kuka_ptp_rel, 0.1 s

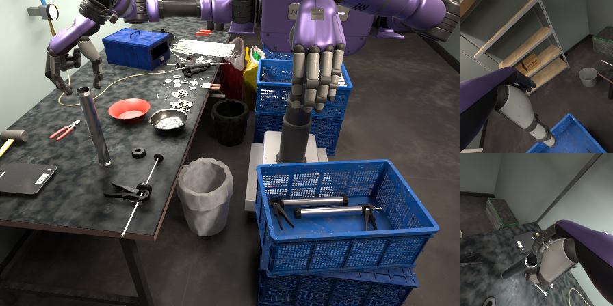R joints 89 80 -63 95 55 -99 66, 700 -877 1110, 0 0 -100, 50 -86 0, 72, tips 27 32 218, 41 130 220, 11 130 219, -17 70 115, -37 68 104. L joints 105 1 -72 77 60 -99 69, 819 -112 1204, 0 0 -100, -100 0 0, 168, tips 26 19 216, 37 -182 218, 7 -183 219, -22 -184 213, -49 -181 180. Torso joints 403. Camera 1700 -213 1635, -78 -9 -62, -12 99 0

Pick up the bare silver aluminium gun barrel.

R: PTP_REL {A1 -0.85, A2 0.21, A3 -0.21, A4 0.13, A5 -0.08, A6 0.92, A7 0.50}
R: GRIP(66.9)
R: SET_thumb({thumb_x 0.0, thumb_y -2.9, thumb_z 1.0})
R: SET_index({index_x 0.0, index_y 0.9, index_z 1.0})
R: SET_middle({middle_x 1.0, middle_y 2.5, middle_z 1.0})
R: SET_ring({ring_x -1.0, ring_y 0.0, ring_z 1.0})
R: SET_little({little_x 0.0, little_y 0.0, little_z 1.0})
L: PTP_REL {A1 -0.01, A2 -0.03, A3 -0.01, A4 -0.06, A5 -0.01, A6 0.02, A7 -0.03}
